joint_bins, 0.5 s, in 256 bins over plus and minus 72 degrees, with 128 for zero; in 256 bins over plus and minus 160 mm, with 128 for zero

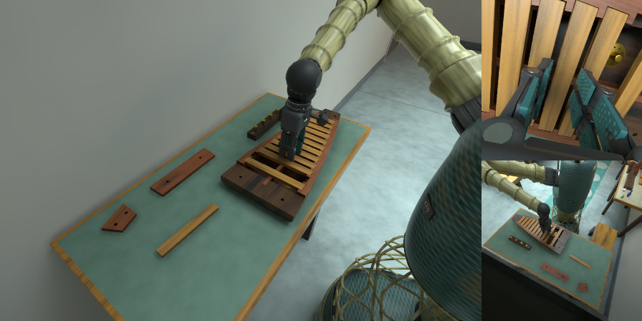R joints 128 51 56 134 -75 -71 -86, 526 -171 74, 1 4 -100, 35 94 4, 33. Torso joints 474. Base. Camera 492 467 587, 22 -71 -67, -96 -29 0

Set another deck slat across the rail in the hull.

129 126 131 126 132 126 133 67 129 128 128 128
